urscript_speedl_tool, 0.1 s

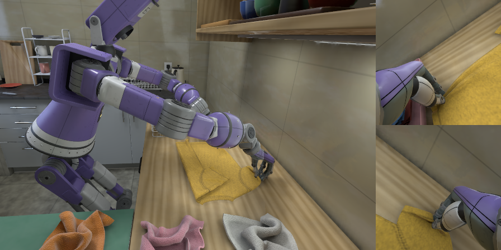R 306 511 736, 0 100 0, 98 0 19, 0, tips 15 39 125, 22 52 126, 4 50 125, -12 47 122. L 170 511 1010, 0 100 0, -98 0 -19, 0, tips 15 -38 125, 21 -52 126, 3 -49 127, -12 -47 122. Base. Camera 528, 1 38 92, 100 -4 0

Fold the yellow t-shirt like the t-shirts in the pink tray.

speedl(in_tool([0.000, 0.000, 0.000, 0.00, 0.00, 0.00]), a=5) # right
rq_move(255) # right
set_thumb([0.000, 0.013, -0.004]) # right
set_index([0.000, 0.000, 0.000]) # right
set_middle([0.000, 0.000, 0.000]) # right
set_ring([0.000, 0.000, 0.000]) # right
speedl(in_tool([0.000, 0.000, 0.000, 0.00, 0.00, 0.00]), a=5) # left
rq_move(255) # left
set_thumb([0.000, 0.000, 0.000]) # left
set_index([0.000, 0.000, 0.000]) # left
set_middle([0.000, 0.000, 0.000]) # left
set_ring([0.000, 0.000, 0.000]) # left
set_base([0.000, 0.000, 0.00])
